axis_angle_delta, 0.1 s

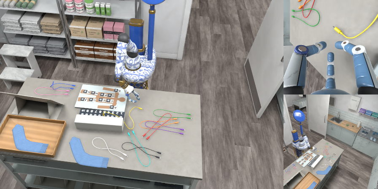R 477 106 74, 22 67 -70, -24 -66 -71, 25, tips 0 -20 147, 18 10 147, -18 10 147. Base. Camera 1864 321 1796, -64 -8 -76, -14 99 1

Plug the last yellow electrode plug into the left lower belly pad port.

position: 0.0 0.0 0.0; rotation: 0.03 0.51 0.86 0.4; thumb: 0.0 -0.1 0.0; index: 0.0 0.0 -0.1; middle: 0.0 0.0 0.0
base: 0.0 0.0 0.0
